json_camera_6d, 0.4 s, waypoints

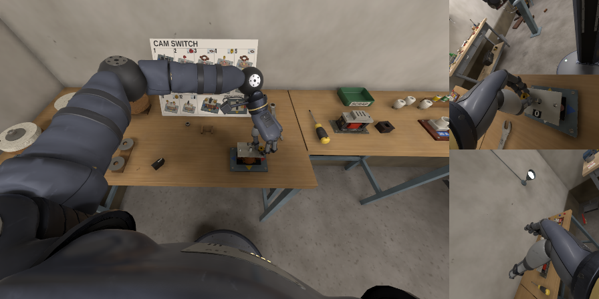R 505 -63 124, -20 -79 58, 98 -17 11, 96, tips 15 -12 123, 21 106 124, 4 106 125, -13 107 122, -28 104 102. L 123 -4 550, 0 56 83, -62 -65 44, 8, tips 21 -37 123, 22 -61 124, 3 -61 124, -10 -41 57, -22 -41 51. Head 14 56. Camera 1395, 0 -56 -83
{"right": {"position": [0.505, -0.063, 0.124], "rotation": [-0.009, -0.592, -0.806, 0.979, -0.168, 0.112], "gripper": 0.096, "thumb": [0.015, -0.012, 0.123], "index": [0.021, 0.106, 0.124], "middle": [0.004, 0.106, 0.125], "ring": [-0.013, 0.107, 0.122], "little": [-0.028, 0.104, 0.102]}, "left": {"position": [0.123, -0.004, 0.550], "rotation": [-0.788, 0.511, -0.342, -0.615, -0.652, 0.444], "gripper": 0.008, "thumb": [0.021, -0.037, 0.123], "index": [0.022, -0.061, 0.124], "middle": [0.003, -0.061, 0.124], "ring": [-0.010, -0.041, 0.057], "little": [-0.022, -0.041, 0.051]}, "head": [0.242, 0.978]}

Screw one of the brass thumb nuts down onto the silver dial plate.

{"right": {"position": [0.505, -0.062, 0.124], "rotation": [-0.008, -0.592, -0.806, 0.979, -0.167, 0.113], "gripper": 0.096, "thumb": [0.015, -0.012, 0.123], "index": [0.021, 0.106, 0.124], "middle": [0.004, 0.106, 0.125], "ring": [-0.013, 0.107, 0.122], "little": [-0.028, 0.104, 0.102]}, "left": {"position": [0.125, -0.006, 0.548], "rotation": [-0.773, 0.526, -0.353, -0.634, -0.640, 0.434], "gripper": 0.000, "thumb": [0.018, -0.048, 0.119], "index": [0.022, -0.055, 0.122], "middle": [0.005, -0.055, 0.122], "ring": [-0.011, -0.042, 0.056], "little": [-0.022, -0.042, 0.051]}, "head": [0.240, 0.978]}
